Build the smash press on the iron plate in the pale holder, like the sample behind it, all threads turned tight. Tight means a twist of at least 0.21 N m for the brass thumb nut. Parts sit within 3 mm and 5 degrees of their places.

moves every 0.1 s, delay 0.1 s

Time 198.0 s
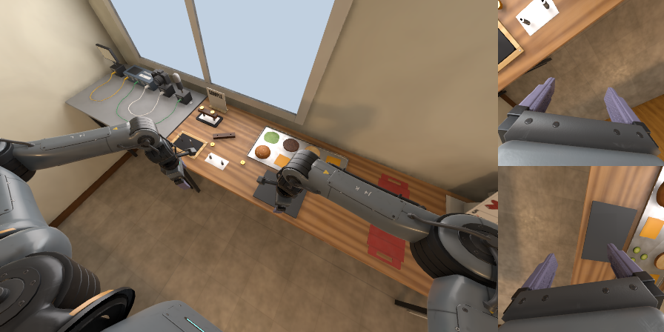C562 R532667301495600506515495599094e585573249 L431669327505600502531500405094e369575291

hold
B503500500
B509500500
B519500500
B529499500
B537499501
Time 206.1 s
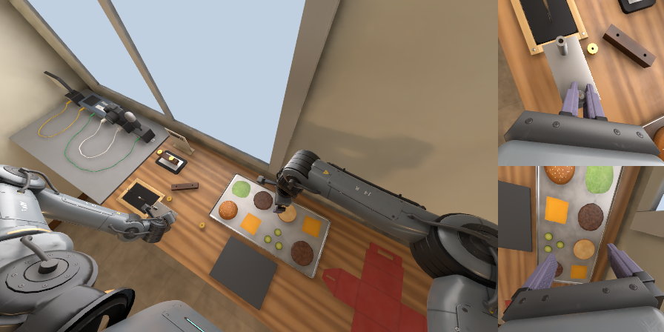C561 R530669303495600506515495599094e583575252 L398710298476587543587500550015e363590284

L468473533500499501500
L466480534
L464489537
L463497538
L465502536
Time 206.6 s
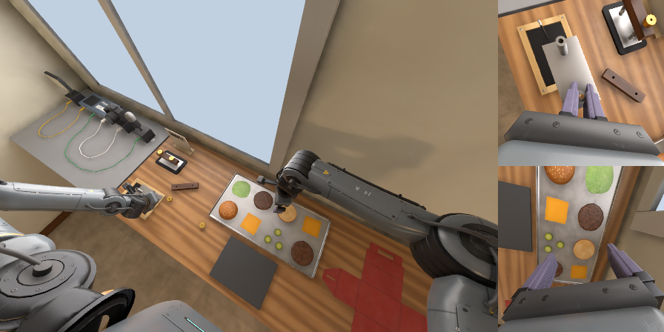C561 R530669303495600506515495599094e583575252 L377700320475587543586500550015e356571277

L469503532501499500500
L477502524
L486501515
L493501507500500501500
hold
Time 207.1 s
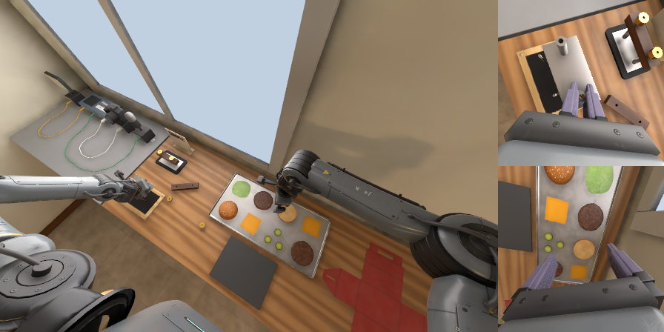C561 R530669303495600506515495599094e583575252 L366701331475587543586500551015e356572278

hold
L500499500
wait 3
L497499497
L494499494
L489500489
L486501485500500500500
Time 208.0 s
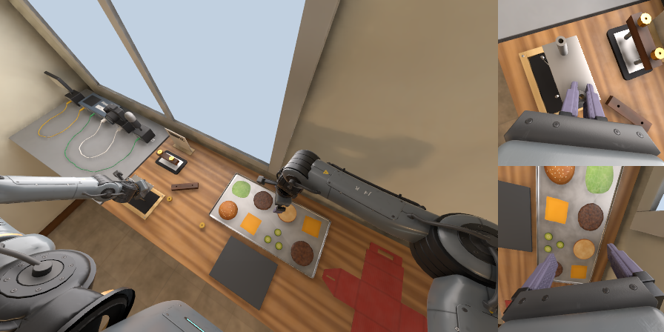C561 R530669303495600506515495599094e582575252 L365701329475587543586500551015e356570277

L485502483500500499500
L486502485
L489504489
L494505494
L498506497
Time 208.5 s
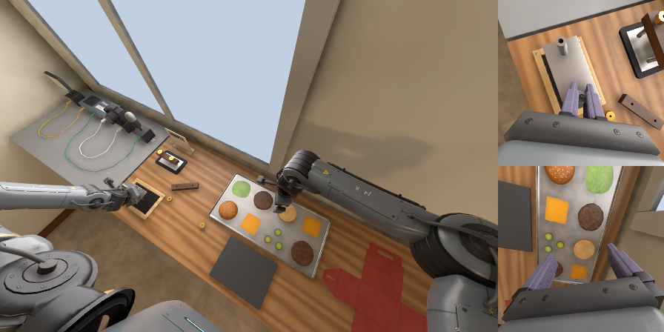C561 R530669303495600506515495599094e583575252 L358703322476587543586499551015e355569275

L499506499
L500507500
L501507501
L500506501
L500505500
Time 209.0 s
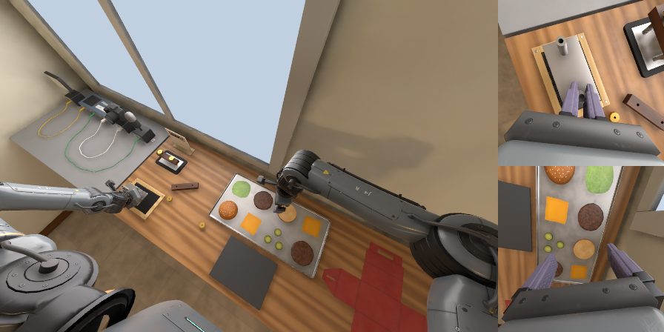C561 R530669303495600506515495599094e583575252 L358707322475587543586499551015e356572277

L500503499
L500502500
hold
hold
hold
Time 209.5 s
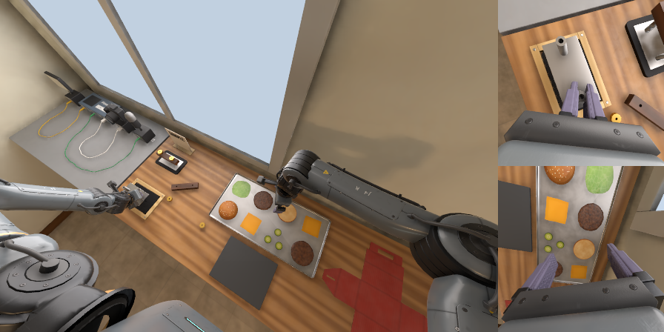C561 R530669303495600506515495599094e583575252 L358709321475587543586499551015e356574278

L500502500
L500506500
L500513500
L500518500
L500520500
L500520500
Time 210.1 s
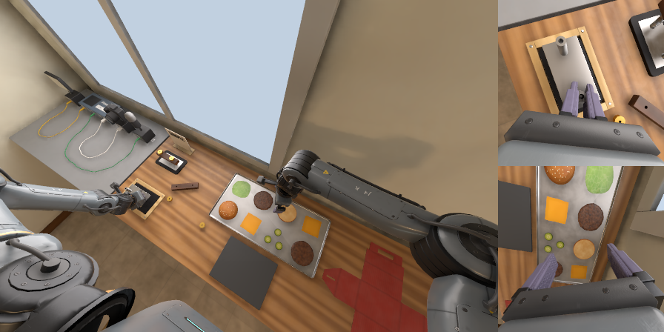C561 R530669303495600506515495599094e583575252 L358715322475587543586499551015e359580281

L500518500
L500514500500500500531
L500508500
L499503500
L500501500
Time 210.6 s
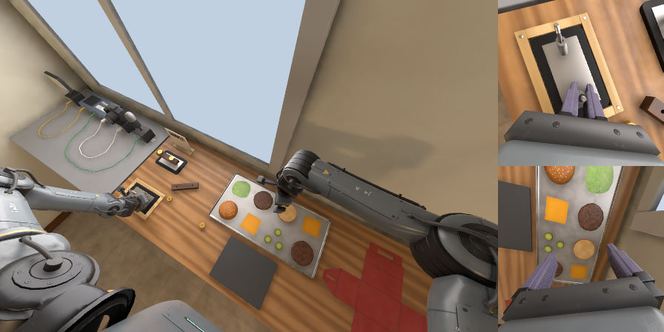C561 R530669303495600506515495599094e582575252 L358723322476587543586499551015e361586282

hold
hold
hold
hold
hold
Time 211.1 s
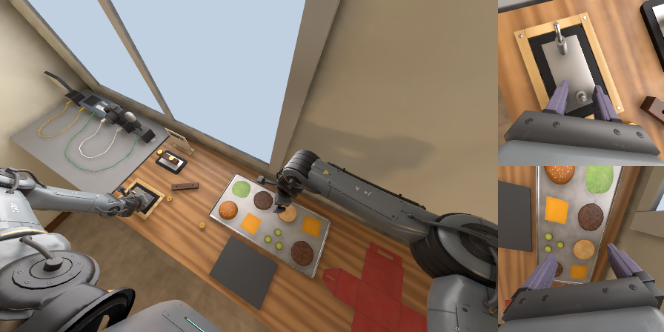C561 R530669303495600506515495599094e583575252 L358723322475587543586499551046e361587282

L501496498
L502490495
L505482493500499500500
L508475492500497500516
L513468494500493500500
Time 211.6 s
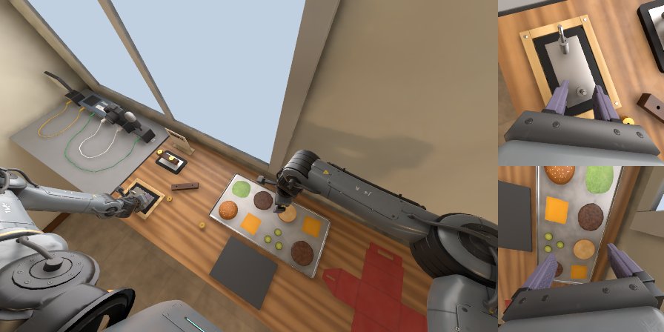C561 R530669303495600506515495599094e583575252 L359719320475587543586499552046e359582281

L517465500500488500500
L525470508500481500500
L533478515499477500500
L540487521499475500500
L543494524500474501500e528534536
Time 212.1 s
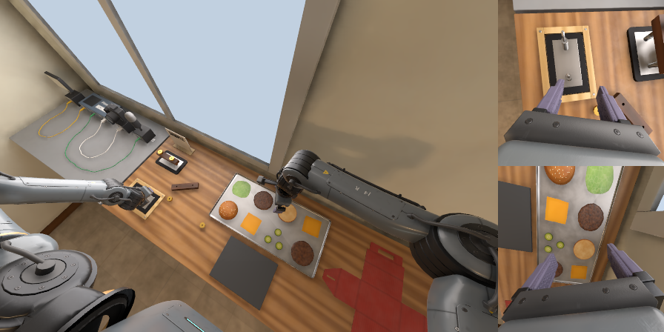C561 R530669303495600506515495599094e583575252 L371703321465587534569499573062e358575280

L545500525500474501500
L546504526500474501500
L543513522499474501500
L542521520499474501500
L537526517500476501500
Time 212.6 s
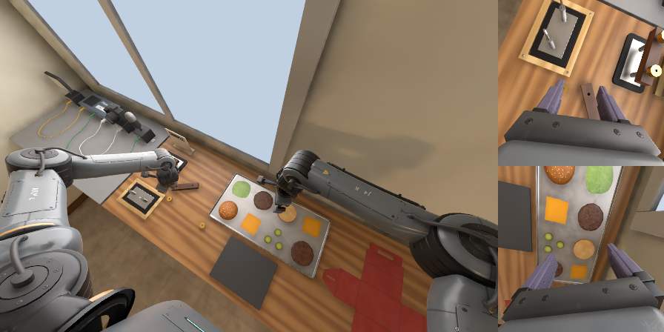C561 R530669303495600506515495599094e582575252 L394704334453587514527499596062e378594299

L532527514500479501500
L522522509500485500500
L514514506500490500500
L505506503
L502502501500499500500
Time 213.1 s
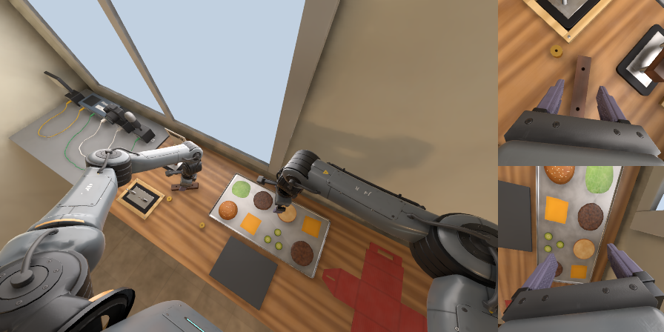C561 R530669303495600506515495599094e582575252 L409716340450587496492500600062e403608308

hold
hold
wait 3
L499503500
L498507500
L496513500
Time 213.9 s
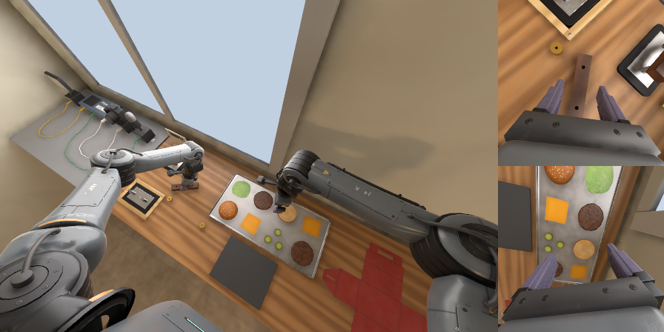C561 R530669303495600506515495599094e583575252 L409717341450587496492500600062e403609308

L495517500
L495517499
L496514500500500500460
L498510500500500500460
L499506500500500500460
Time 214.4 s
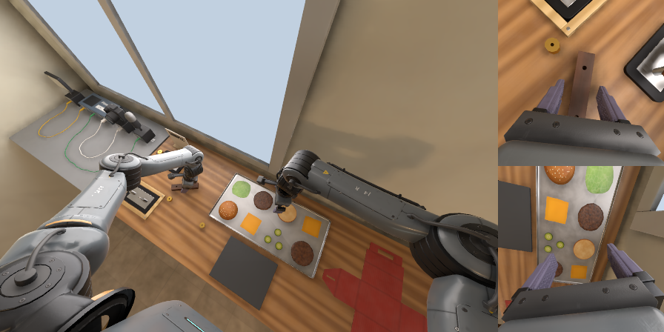C561 R530669303495600506515495599094e583575252 L407725340450586495491500600062e406613306

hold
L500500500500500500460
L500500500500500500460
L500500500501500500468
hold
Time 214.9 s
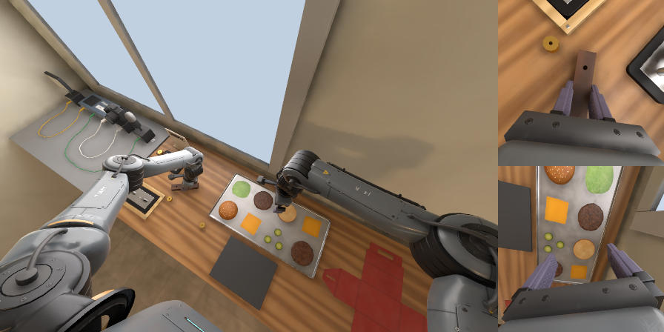C561 R530669303495600506515495599094e583575252 L407726340450586496492500600031e406614306

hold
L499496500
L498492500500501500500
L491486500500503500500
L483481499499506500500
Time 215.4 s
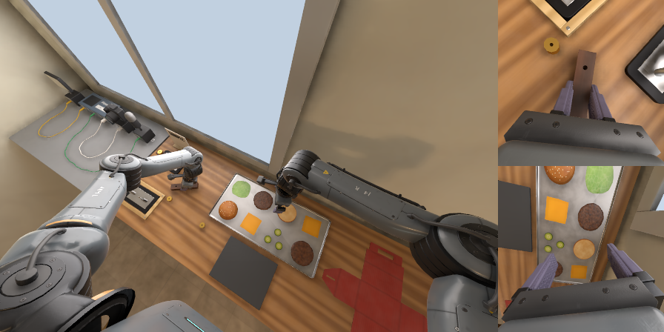C561 R530669303495600506515495599094e583575252 L406724340450587497493499600031e402611306

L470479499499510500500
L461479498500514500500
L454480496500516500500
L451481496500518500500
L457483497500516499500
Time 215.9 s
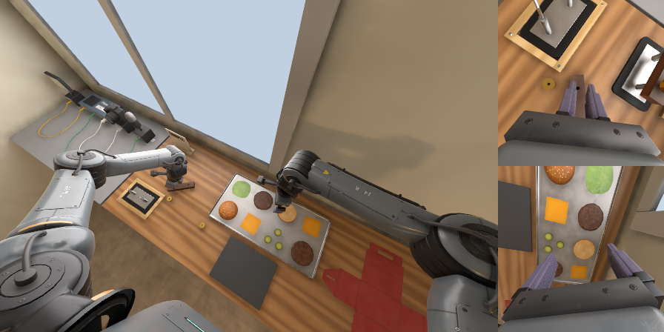C561 R530669303495600506515495599094e583575252 L389714339450586507513500599014e385600302

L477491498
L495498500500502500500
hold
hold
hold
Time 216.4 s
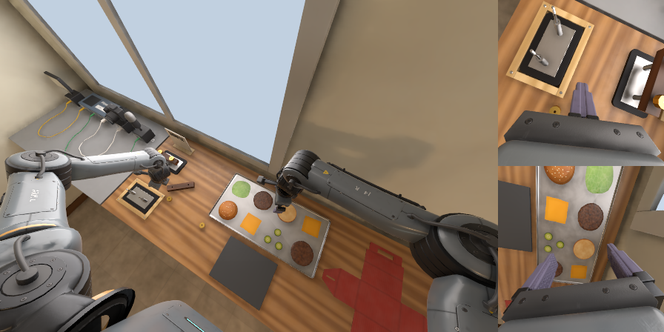C561 R530669303495600506515495599094e582575252 L378709339452587514528500596000e374593296

L507502501500497500540
L516504501500493500540
L528507502500486500540
L538510503500481500540
L544512504500479500540
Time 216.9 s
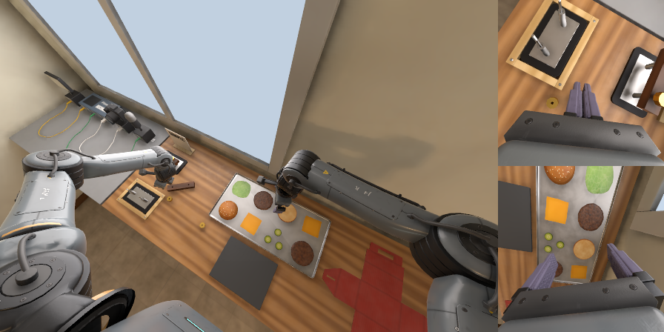C561 R530669303495600506515495599094e582575252 L386711339451587506513500599021e384600302

L542511503500480500534
L531508502500485500500
L519505501500490500500
L508503501
hold
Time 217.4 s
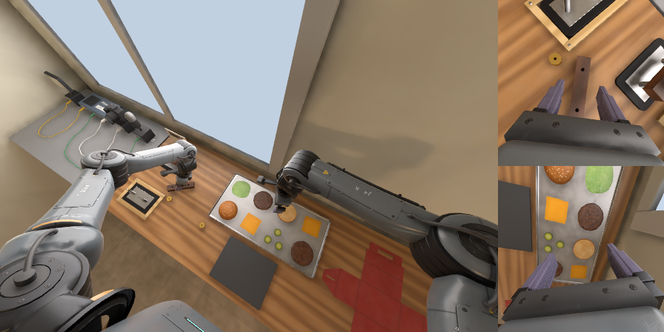C561 R530669303495600506515495599094e582575252 L403716340451587492484500599062e400608306

L500500500
hold
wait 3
L499503500
L498507500
L496513499
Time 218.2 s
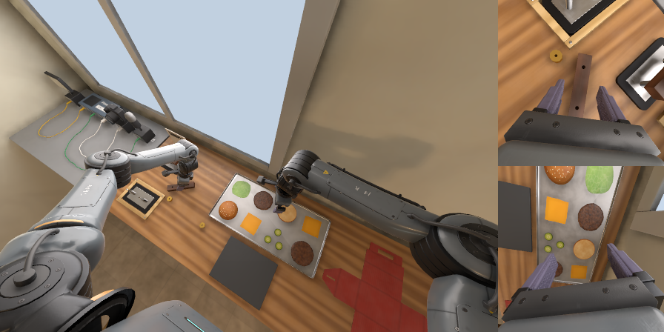C561 R530669303495600506515495599094e583575252 L403717341451587492484500599062e400609306

L495517499
L494517499
L495514500500500501460
L497510500500500501460
L499506500500500500460
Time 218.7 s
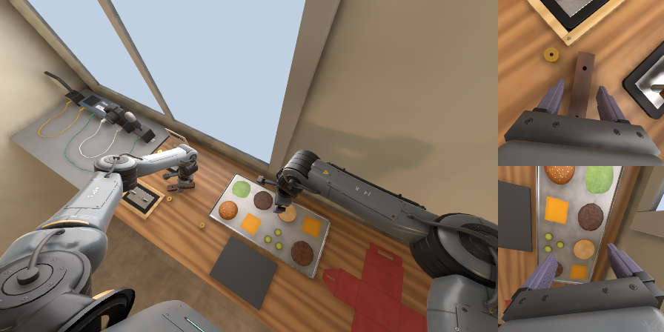C561 R530669303495600506515495599094e583575252 L401725340450586492484500599062e403613305

L500502500500500500460
L500500500500500500460
L500500500500500500468
hold
hold
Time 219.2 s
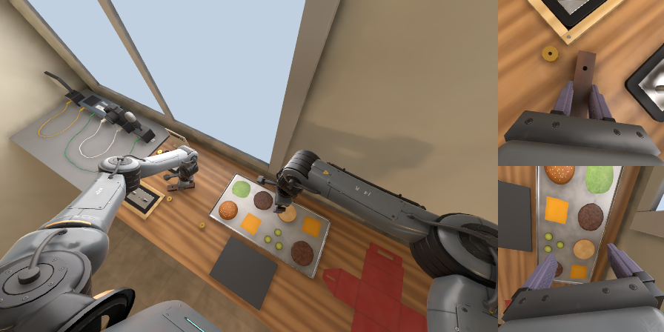C561 R530669303495600506515495599094e583575252 L401726340450586492484500599031e404614305

hold
L500497500
L499492500
L493487500500503500500
L486483500500506500500
L475480498500511500500
L466478498500515500500
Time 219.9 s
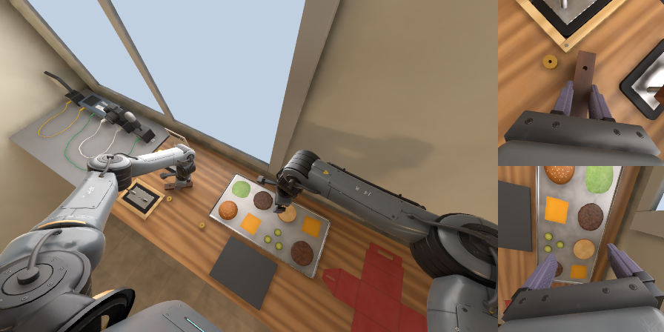C561 R530669303495600506515495599094e583575252 L396720340450586496491500600031e394607304

L459479497500518500500
L456480497500520500500
L455480496500521500500
L456479497500521499500
L460481497500519499500
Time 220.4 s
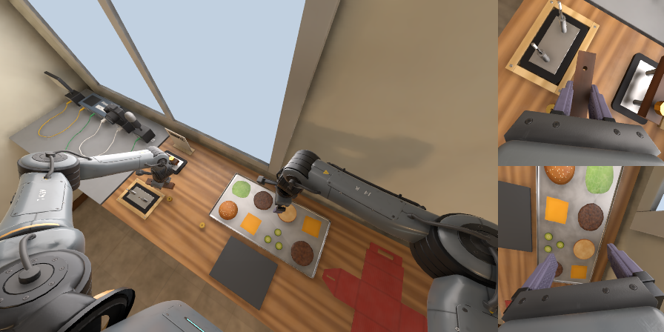C561 R530669303495600506515495599094e583575252 L373708339451586514527500596031e370589293

L466484497500516500500
L476489498500512500500
L485492499500508500500
L493496500
hold
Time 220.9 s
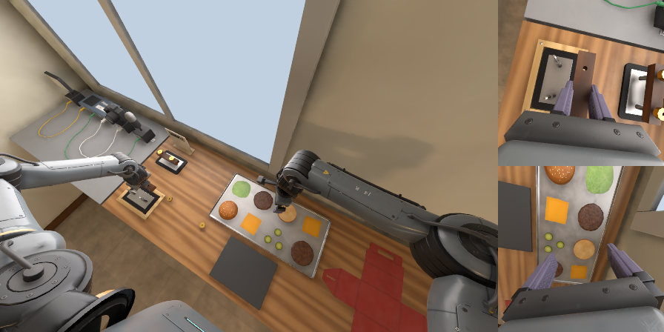C561 R530669303495600506515495599094e583575252 L359701338456586525549500587031e361580285

hold
hold
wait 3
L497500497
L493500493
L487501487
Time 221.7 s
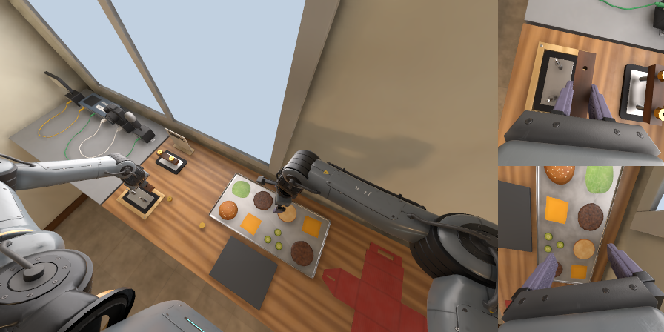C561 R530669303495600506515495599094e583575252 L358702337456587524549500587031e361580285

L483501482
L480501480
L481502481
L485504485
L490505491501500501500
